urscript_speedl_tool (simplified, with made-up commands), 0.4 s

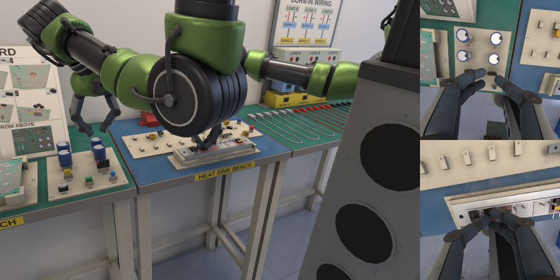R 9 344 691, 0 100 0, 91 0 42, 0, tips 0 -8 145, 12 9 147, -12 3 145. L -251 276 601, -10 99 10, 87 4 49, 14, tips 0 16 146, 12 -15 147, -12 -15 147. Base. Camera 392, 3 43 90, 100 -7 0

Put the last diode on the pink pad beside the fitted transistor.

right: speedl(in_tool([0.001, 0.001, -0.004, 0.00, 0.00, 0.00]), a=5)
right: rq_move(230)
right: set_thumb([0.000, -0.029, 0.004])
right: set_index([0.000, 0.031, 0.003])
right: set_middle([0.000, 0.029, 0.003])
left: speedl(in_tool([-0.008, -0.022, -0.001, 0.02, 0.07, 0.00]), a=5)
left: rq_move(225)
left: set_thumb([0.000, 0.000, 0.000])
left: set_index([0.000, 0.000, 0.000])
left: set_middle([0.000, 0.000, 0.000])
set_base([0.000, 0.000, 0.000])
